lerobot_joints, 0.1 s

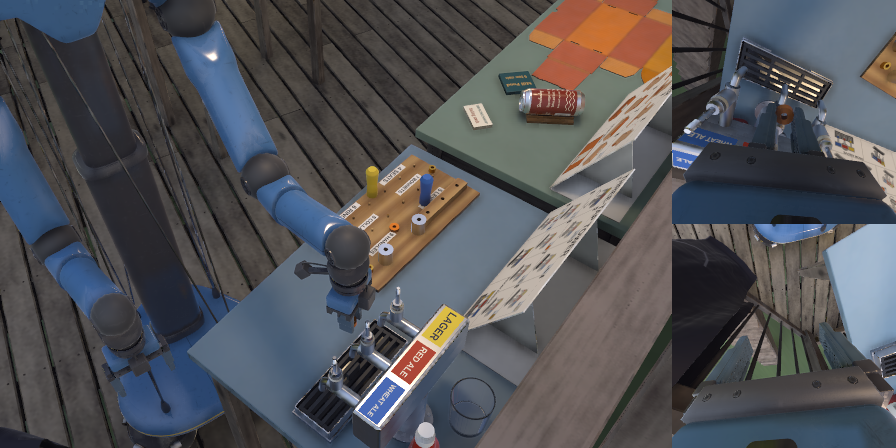R joints -7 9 104 0 -113 7, 478 -165 150, 0 0 -100, 0 100 0, 94. L joints 0 41 72 0 -112 30, 654 216 249, 0 0 -100, -51 86 0, 24. Torso joints 833. Base. Camera 1244 -154 1341, -56 33 -76, 54 84 -4
{"right_j1.pos": -7.3, "right_j2.pos": 9.1, "right_j3.pos": 103.8, "right_j4.pos": 0.0, "right_j5.pos": -112.9, "right_j6.pos": 7.3, "right_grip.pos": 100, "left_j1.pos": 0.0, "left_j2.pos": 40.8, "left_j3.pos": 71.7, "left_j4.pos": -0.1, "left_j5.pos": -112.2, "left_j6.pos": 30.4, "left_grip.pos": 25, "t1.pos": 833.4, "forward.pos": 0.0, "left.pos": 0.0, "turn_left.pos": 0.0}

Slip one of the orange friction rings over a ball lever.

{"right_j1.pos": -7.3, "right_j2.pos": 9.1, "right_j3.pos": 103.8, "right_j4.pos": 0.0, "right_j5.pos": -112.9, "right_j6.pos": 7.3, "right_grip.pos": 100, "left_j1.pos": -3.0, "left_j2.pos": 47.7, "left_j3.pos": 64.7, "left_j4.pos": 0.0, "left_j5.pos": -112.1, "left_j6.pos": 33.6, "left_grip.pos": 23, "t1.pos": 833.5, "forward.pos": 0.0, "left.pos": 0.0, "turn_left.pos": 0.0}
